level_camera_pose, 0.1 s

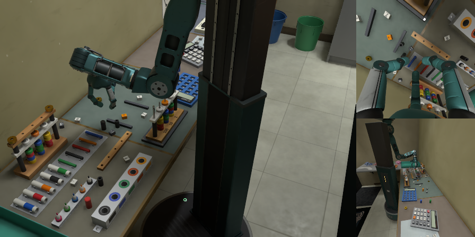R -257 824 1100, 8 100 5, -36 8 -93, 34, tips 0 -25 152, 22 12 153, -22 13 153. Base. Camera 1008, 0 63 77, 100 0 0
R436706525508600505464508407034t500500500i500500500m500500500 B500500500

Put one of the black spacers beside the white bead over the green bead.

R436712531508600505450508414034
